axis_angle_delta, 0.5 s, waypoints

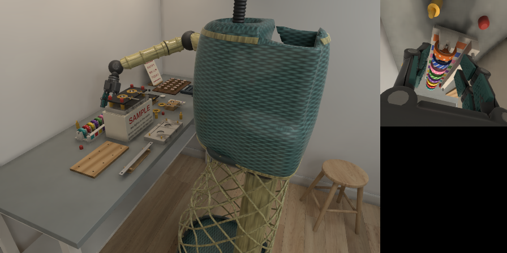R 808 -101 941, -4 50 -86, -100 -9 -1, 54. Base. Camera -202 945 1575, 36 -79 -49, -91 -42 2

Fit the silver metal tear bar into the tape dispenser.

position: -3.4 16.2 2.4; rotation: -0.99 -0.11 0.06 12.6; gripper: 4.0
base: 0.0 0.0 0.0
